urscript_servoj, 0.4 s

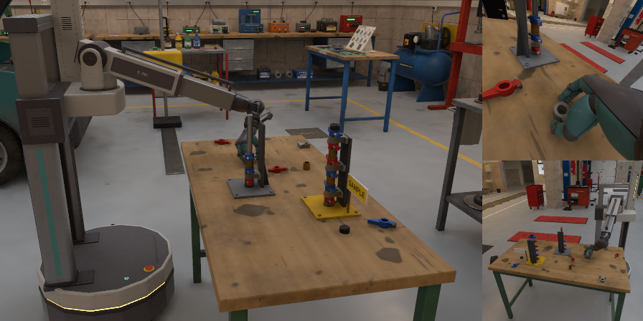R joints 12 71 207 -40 -89 154, 639 -272 19, 21 -36 -91, -87 -50 -1, 46, tips 15 18 121, 24 77 123, 6 82 123, -8 29 73, -18 31 64. Torso joints 677. Base. Camera 200 -1929 637, 22 91 -34, 97 -23 0
servoj([0.2057, 1.2408, 0.207, -0.7048, -1.5462, 2.6908])
rq_move(130)
set_thumb([0.015, 0.018, 0.121])
set_index([0.024, 0.077, 0.123])
set_middle([0.006, 0.082, 0.123])
set_ring([-0.008, 0.029, 0.073])
set_little([-0.018, 0.031, 0.064])
set_torso([0.677])
set_base([0.000, 0.000, 0.0000])

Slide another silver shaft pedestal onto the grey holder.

servoj([0.1901, 1.2823, 0.190, -0.6997, -1.5861, 2.6760])
rq_move(134)
set_middle([0.006, 0.078, 0.123])
set_ring([-0.009, 0.031, 0.078])
set_little([-0.018, 0.032, 0.070])
set_base([0.000, 0.000, -0.0001])
